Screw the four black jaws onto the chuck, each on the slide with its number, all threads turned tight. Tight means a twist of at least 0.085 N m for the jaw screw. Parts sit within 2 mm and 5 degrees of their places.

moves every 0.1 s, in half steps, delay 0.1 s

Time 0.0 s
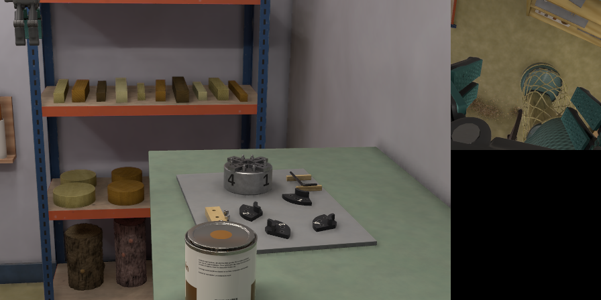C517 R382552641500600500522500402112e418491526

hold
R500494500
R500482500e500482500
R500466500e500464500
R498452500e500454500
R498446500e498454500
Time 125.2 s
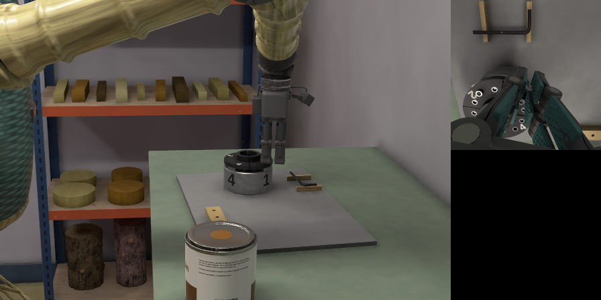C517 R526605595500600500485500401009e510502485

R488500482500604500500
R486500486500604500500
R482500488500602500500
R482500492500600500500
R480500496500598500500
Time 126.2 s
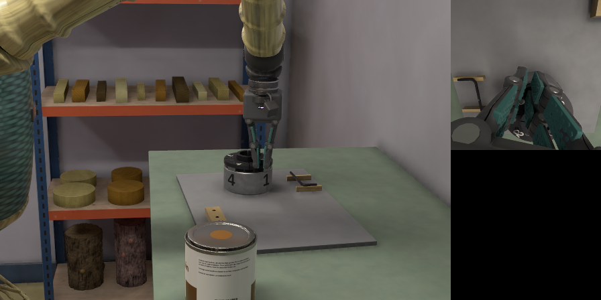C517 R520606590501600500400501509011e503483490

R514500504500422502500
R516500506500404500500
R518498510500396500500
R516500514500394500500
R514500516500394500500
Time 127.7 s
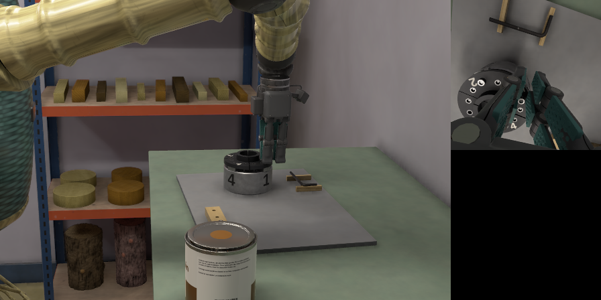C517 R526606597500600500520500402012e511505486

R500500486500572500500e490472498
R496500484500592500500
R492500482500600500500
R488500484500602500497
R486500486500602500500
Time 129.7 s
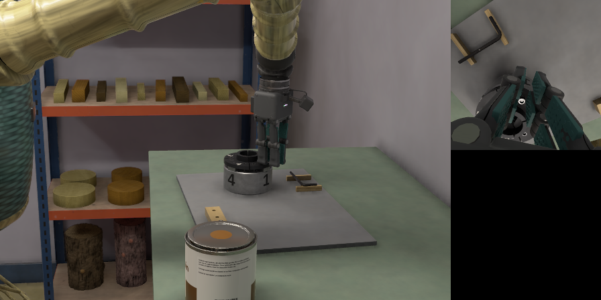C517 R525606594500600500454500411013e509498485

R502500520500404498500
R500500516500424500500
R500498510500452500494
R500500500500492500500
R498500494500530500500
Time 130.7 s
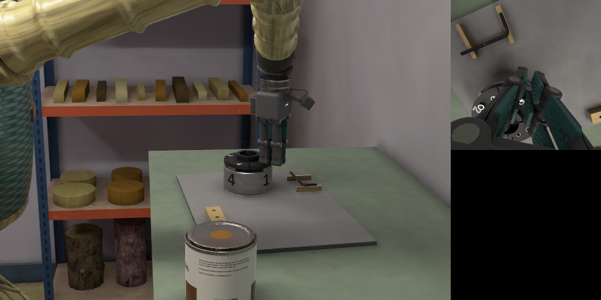C517 R525606593500600500450500414009e509499485

R484500490500602500500
R482500492500602502500
R480500496500598502500
R482500500500588500500e482458522
R486498502500566500500e484468520
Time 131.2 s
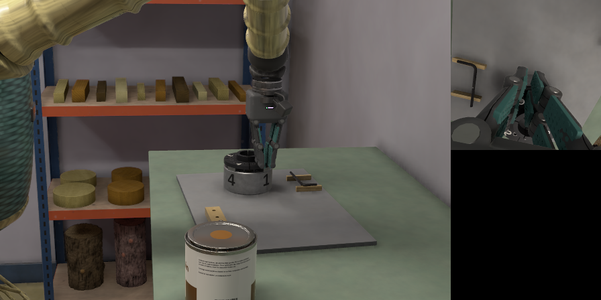C517 R521606590501600500401501489009e505489487

R492498504500534502503e492486510
R502498502500492502500
R508500502500456500500
R514500502500424500500
R518500504500406500500
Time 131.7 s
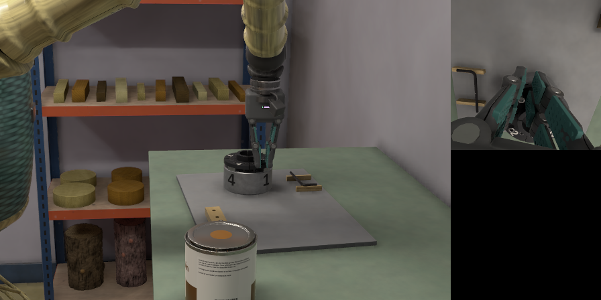C517 R521605591500600500401500489012e504486488

R520500508500398500500
R516502512498398500500
R512500514498398500500
R510500516500398500500
R508500518500398500500
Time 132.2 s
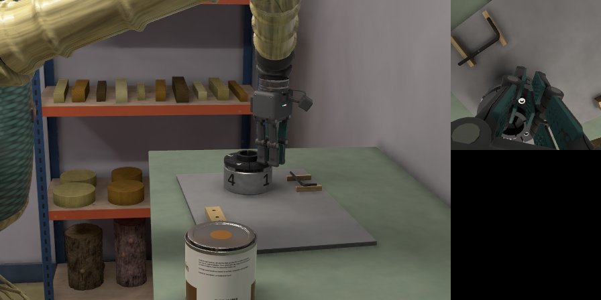C517 R525605594500600500451500413012e509498485

R504500518500402500500
R500500516500420500500
R498500512500446500495
R498500502500484498500
R498498496500522498500
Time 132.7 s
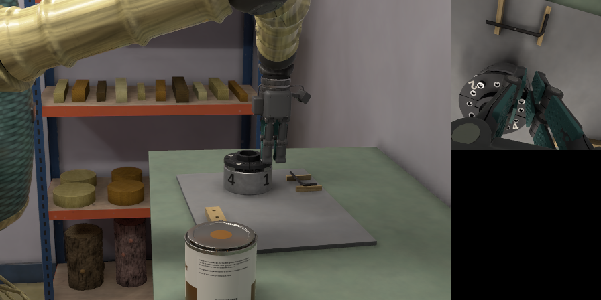C517 R526606597500600500518500402009e511505485

R500498490500558500500e492476498
R498498484500584500500
R494498482500598500497
R490498484500602500500
R488500486500602502500
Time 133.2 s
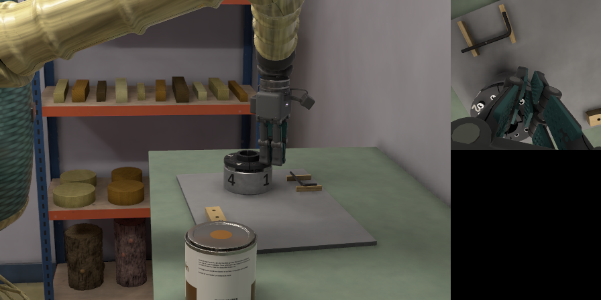C517 R525606593501600500453500412008e509499485

R484498488500602502500
R482498492500602500500
R480498496500600500500
R482498498500592500500e482458520
R486498502500570502500e484466520
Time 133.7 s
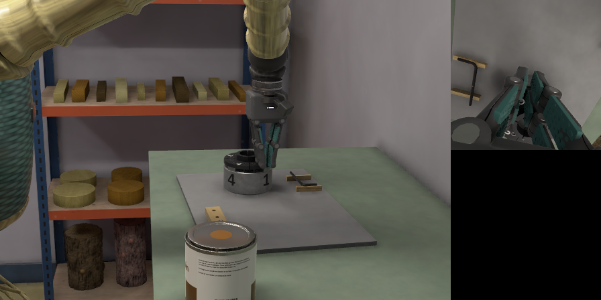C517 R521606590501600500401501486008e505490486

R492498502500542502504e490478512
R500498502500500500500e502504498
R506498502500462500500e510518488
R512502502500430502500
R518500504500408500500
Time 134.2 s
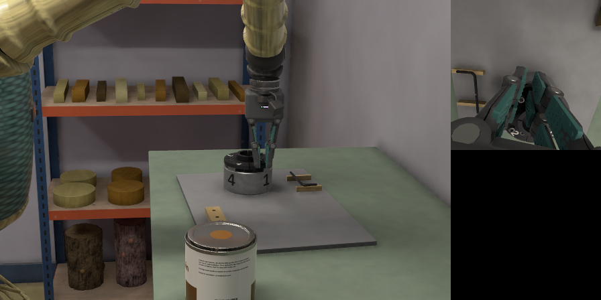C517 R521605591500600500400500492012e504486488

R520500506500400500500
R516500510500398500500
R514500514500398500500
R512500516500398500500
R508502518500398500500
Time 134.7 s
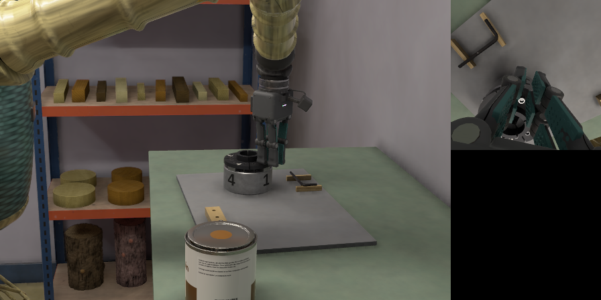C517 R525605593500600500447500415012e509498484

R502502518500400500500
R500500516500416498500
R498498512500440498500
R498500508500466500500
R500500504500486500500
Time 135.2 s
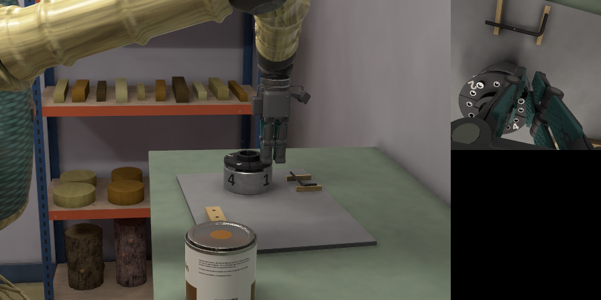C517 R526605597500600500519500402012e512505485

hold
hold
R498498496500522500495
R500498492500546500500
R498500486500572500500
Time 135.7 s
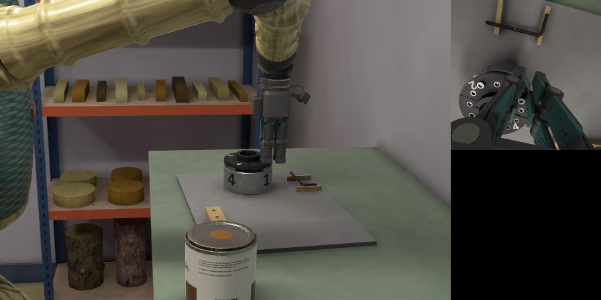C517 R526605597500600500511500401010e512505485

R496500484500590500500
R492500482500600500500e486464500
R490500484500602500497e484458504
R486500486500602500500
R484500488500602502500
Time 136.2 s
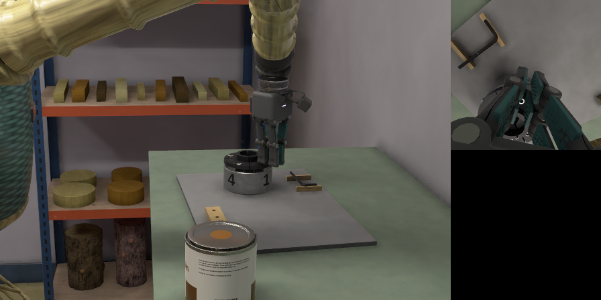C517 R524606592501600501432501427008e508497484

R480500492500602502500
R480500496500598502500
R482500500498584502500
R486498502498560502500
R494500502500524502504
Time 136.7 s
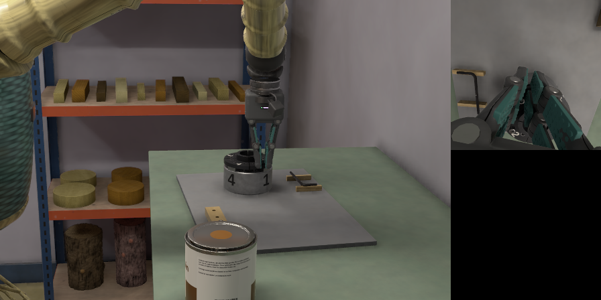C517 R520606591501600500400501504008e504487488

R502500502500484502500
R508500502500448500500
R516500502500420500500
R518500504500404500500
R518500508500398500500e516538490
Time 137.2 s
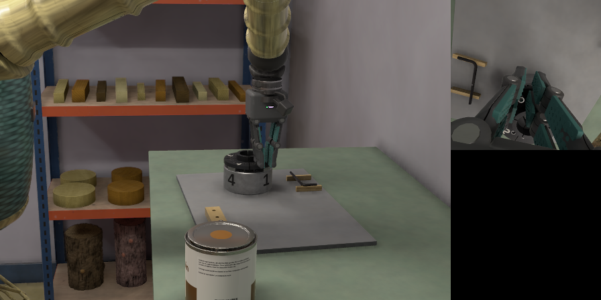C517 R522605591500600500405500468012e506490486

R516498512498396500500
R512500516498396500500
R510500518500398500500
R508500518500400500500
R504500518500404500500
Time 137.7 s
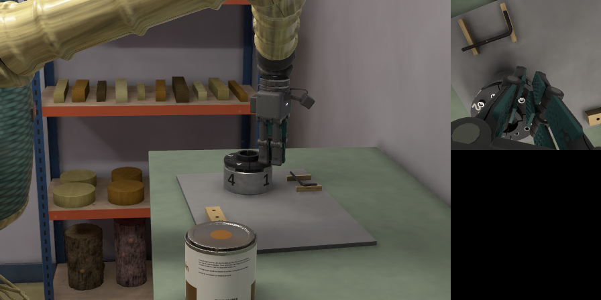C517 R526605595500600500472500404012e510500485

R500500514500426500500
R498500512500452500495
R498500502500490500500
R498500494500530500500
R498500488500566500500
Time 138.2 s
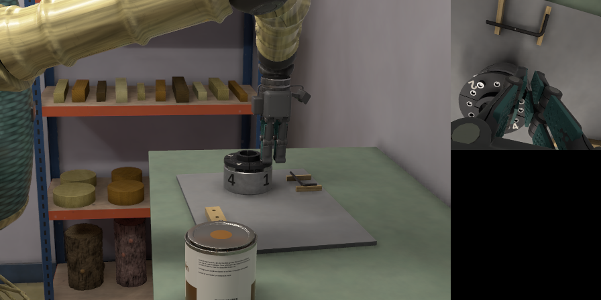C517 R526605597500600500513500401009e512505485

R496500484500588500497
R492500482500598500500
R490500484500602500500
R486500486500604500500
R484500488500602500500e482456510
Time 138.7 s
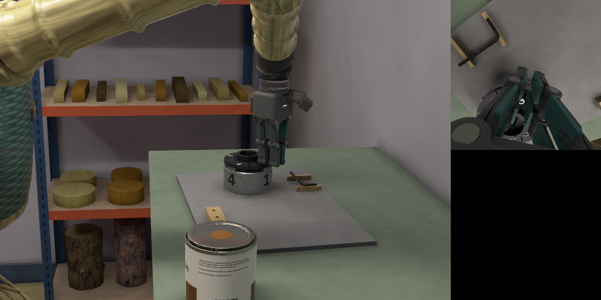C517 R525606592500600500434500425009e509498484

R482500492500600500500
R480500496500598500500
R482498500500590502500
R486498502500566502500
R492498502500534500504
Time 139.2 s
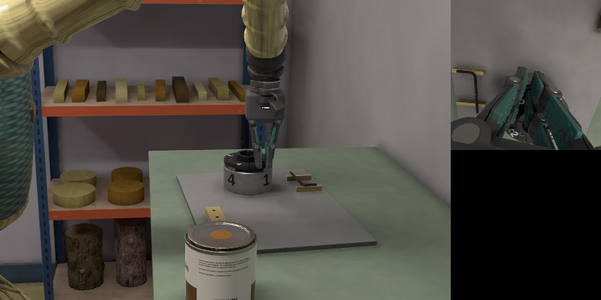C517 R520606590500600500400500503009e504488487

R500498502500492500500
R508498502500454500500
R516500502498424500500
R518502504498406500500
R518502508500398502500
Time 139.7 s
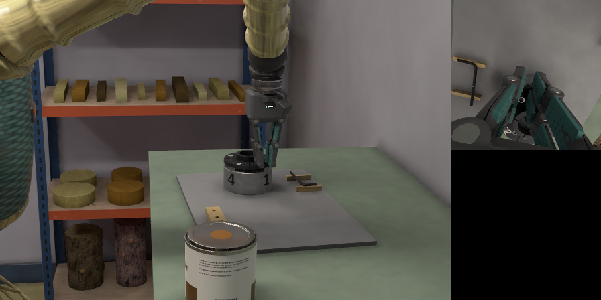C517 R522605591501600500404500471013e505490486

R516500512500398500500
R514500514500398500500
R510500516500398500500
R506500518500400500500
R502500520500402500500
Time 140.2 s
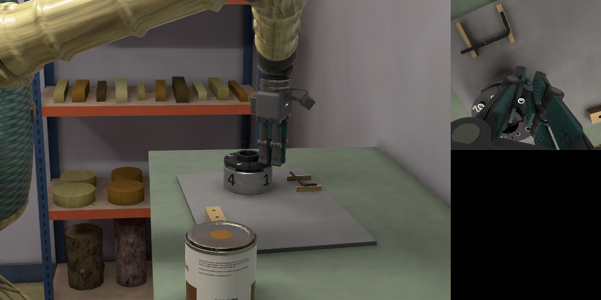C517 R526605594500600500468500405013e510501484

R502500516500420498500
R498500510500446498494
R498498502500482500500
R500498496500522500500
R500498490500558500500
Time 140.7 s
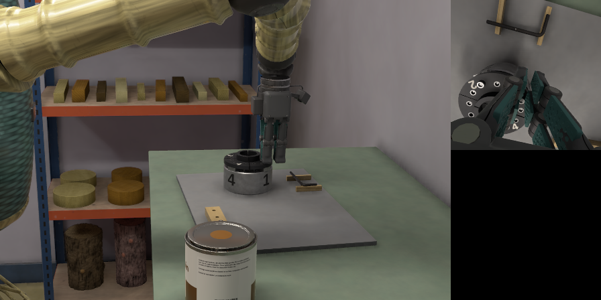C517 R526606597500600500515500401009e512506485

R498498484500584500500
R494498482500598500500e486462498
R490498484500602500500
R486498486500602500500
R484498488500602502500
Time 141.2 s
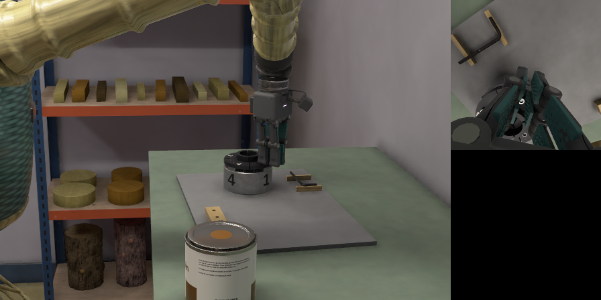C517 R525606593501600500437501422009e509498484

R482498492500602502500
R480498494500600502500
R482498498500594502500
R484498502500570500500
R490498502500540500504
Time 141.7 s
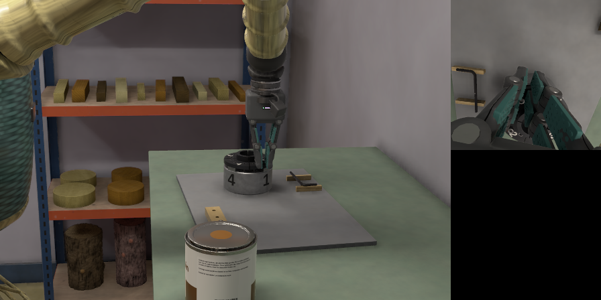C517 R520606591501600500400501501009e505489487

R498498502500500502500
R506500500500464502500
R514500500500430500500
R518500504500408500500
R518500508498398500500e516536490
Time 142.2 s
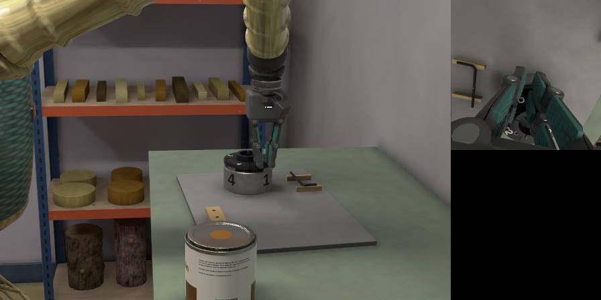C517 R522605591500600500403500475013e505490486

R518500512498398500500e514534496
R512500514500398500500e514534496
R510500516500398500500
R508500516500398500500
R504502518500400500500
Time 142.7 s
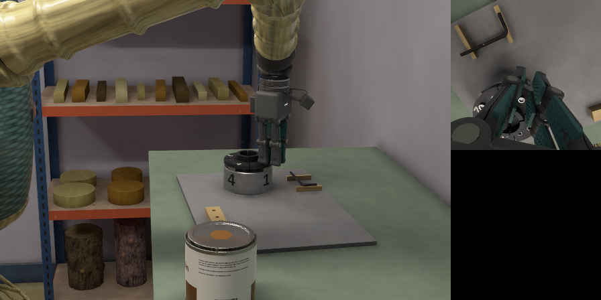C517 R526605594500600500464500407013e510500484

R502500518500416500500
R500498514500440500500
R498500506500464498500
hold
R498498500500498500500
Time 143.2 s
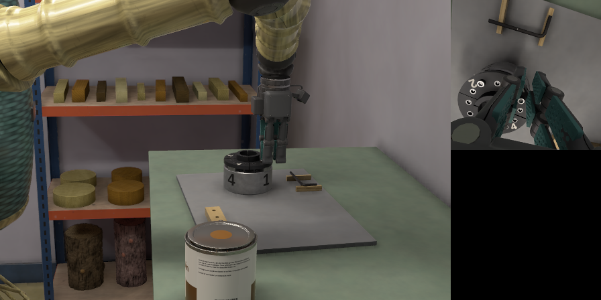C517 R526606597500600500522500402013e512506485

hold
R500500502
hold
hold
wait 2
R500500498500520500494
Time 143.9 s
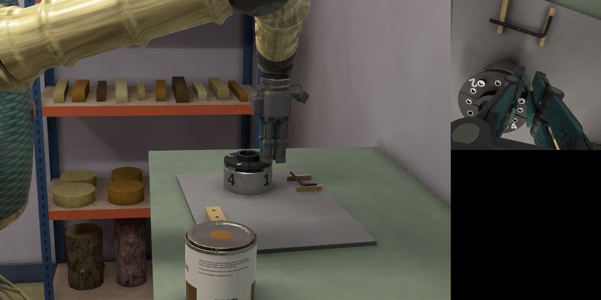C517 R526605597500600500522500402013e512506485

R500500494500544500500
R498500486500572500500
R496500484500592500500
R492500484500600500500
R488500486500602500500
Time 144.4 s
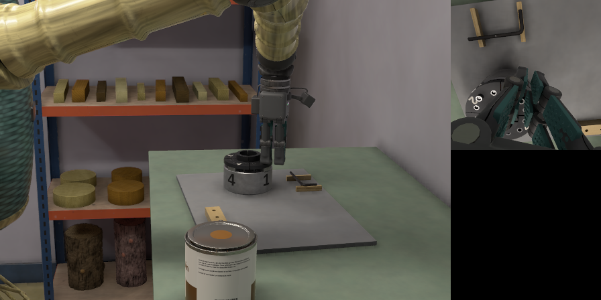C517 R526606595500600500473500404008e510502484

R486500488500602500500
R484500490500602502500
R482500494500602502500
R480500498500600500500e482458520
R482500502500586500500e482460522
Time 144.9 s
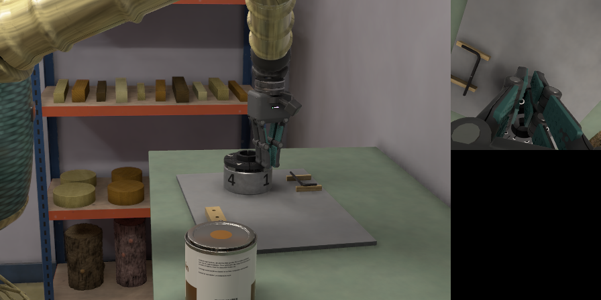C517 R522606591500600500406500466008e507493485

R488500504500560502500e488472516
R494500504500526502504e496490508
R502500504500486500500
R508500504500450500500
R514500504500420500500
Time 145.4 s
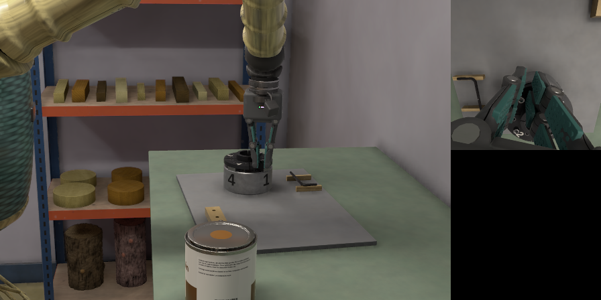C517 R520606591500600500400500506012e504487488

R518498506500404500500
R518500508500398500500
R514500512500398500500
R510500516498396500500
R508500516498400500500
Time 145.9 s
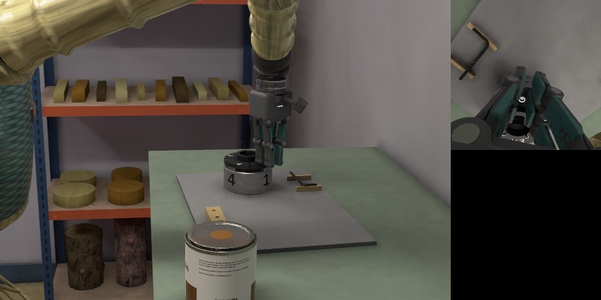C517 R524605593500600500430500429012e509497484

R504502514500406500500
R500502512500422500500
R500500510500444500500
R500498506500476500488
R500500498500512500500
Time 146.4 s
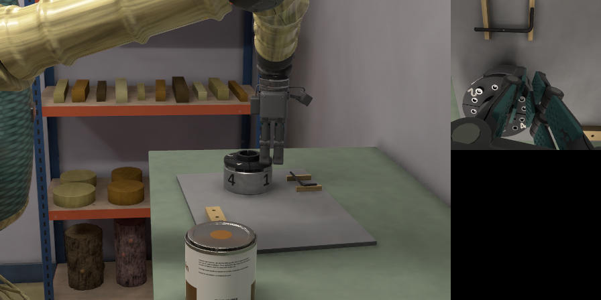C517 R525606596500600500500500400012e511504485

R498500492500546500500
R496500488500576500500
R494498488500590500500
R492498488500590500500
R490498492500576500500
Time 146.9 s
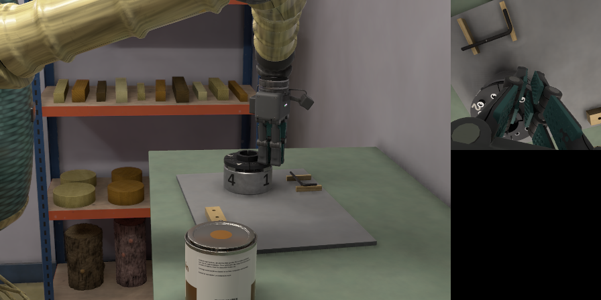C517 R525606594500600500454500411009e510501484

R492498496500552500500
R494498498500530500500
hold
R498498502
R498498502500500500500
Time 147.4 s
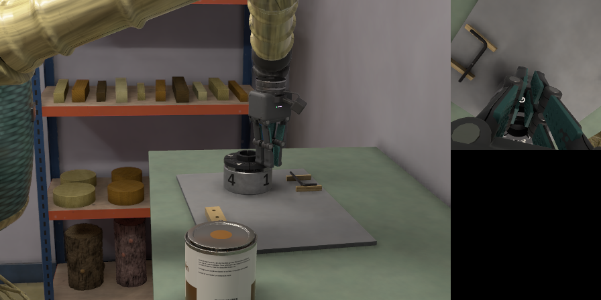C517 R523606592500600500421500438009e508496485

hold
hold
R498498502500498500510
R498498502500498500504
R500500502500494500500
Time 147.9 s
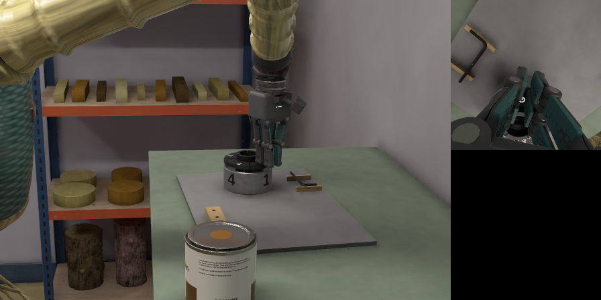C517 R523606592500600500421500439011e508496485

R502500502500486500500
R504500504500472500500
R506500506500458500500
R506500506500450500500
R504500506500450500500
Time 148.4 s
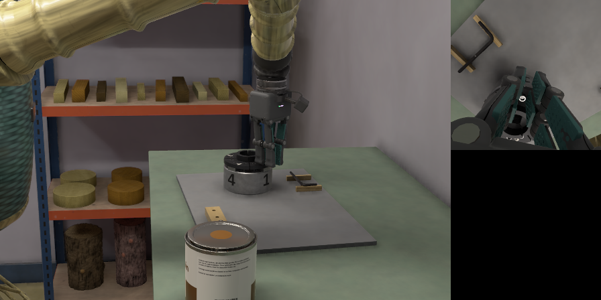C517 R524606593500600500435500424013e509498485

R502500506500458500500
R500500506500470500500
R500500504500482500500
hold
R500498500
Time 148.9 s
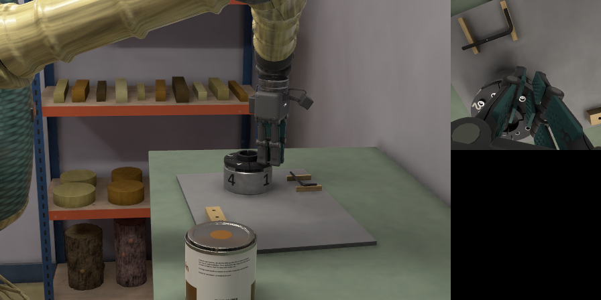C517 R525606595500600500463500407013e510502484

hold
hold
hold
R498500496500526500487
R496500492500554500500
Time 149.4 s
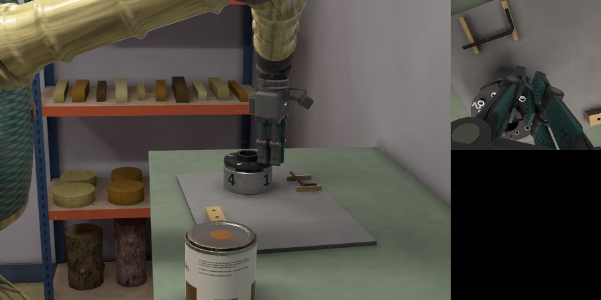C517 R525606595500600500462500408013e510502484

R494500492500564500500e490472506
R492500494500562500500
R492498496500556500500
R492498498500550500500
R494498498500542500500
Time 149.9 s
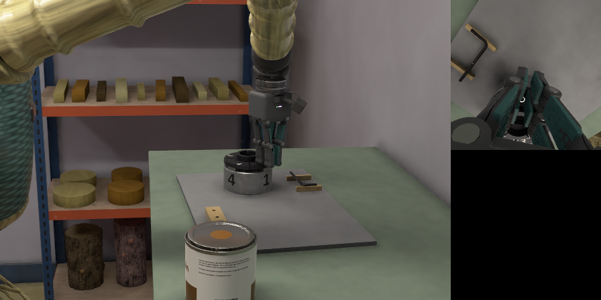C517 R523606592500600500419500442008e508496485

R494498500500534500500
R496498500500526500500
R496498502500520500500
R498498502
hold
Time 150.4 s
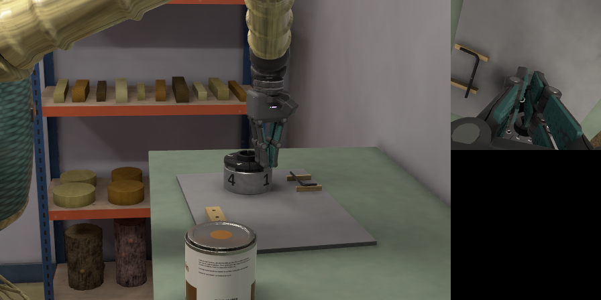C517 R522606592500600500406500465008e507492486

R500498502500500500500
hold
R500498502500500500510
R500498502500500500505
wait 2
R500500500500496500500
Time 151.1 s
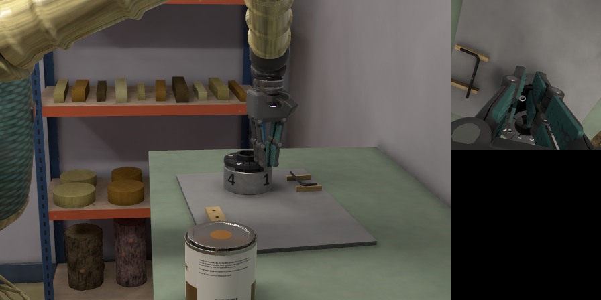C517 R522605592500600499406500466013e507492486

R502500502500482500500
R504500504500464500500
R508502506500440500500
R510502508500420500500
R510500510500410500500
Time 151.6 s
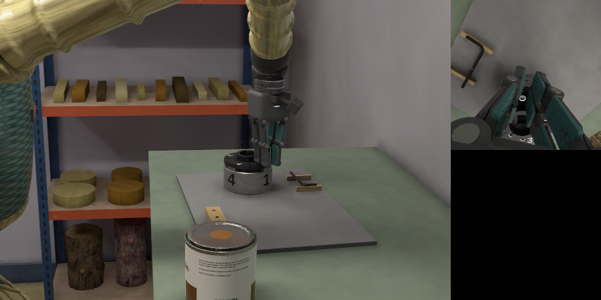C517 R523606593500600500419500442013e508495486

R508500512500410500500
R506500512500414500500
R502500514500422500500
R502500510500444500500
R500498506500464500500
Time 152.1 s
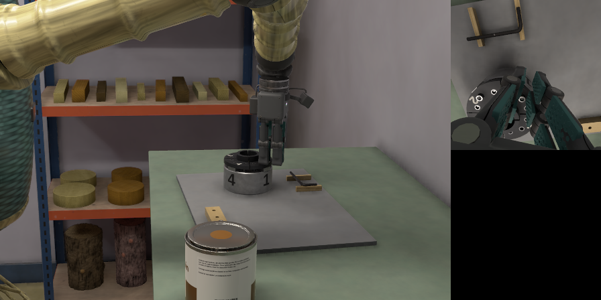C517 R525606596500600500485500401013e511503485

R500500502500482500500
hold
hold
hold
R498498498500512500487
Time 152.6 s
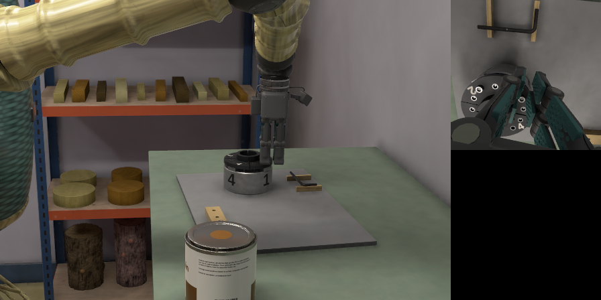C517 R525606596500600500502500400013e511505485

R498498496500524500500
R498500496500526500500
R498500498500520500500
R498500500500512500500
hold
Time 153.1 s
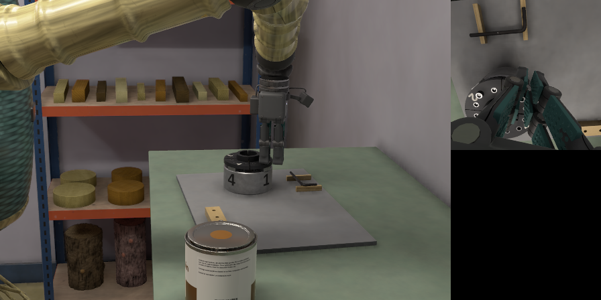C517 R525606596500600500484500401008e511503484

hold
R498500500500510500500
R498500498500522500500
R498500496500534500500
R496500494500544500500
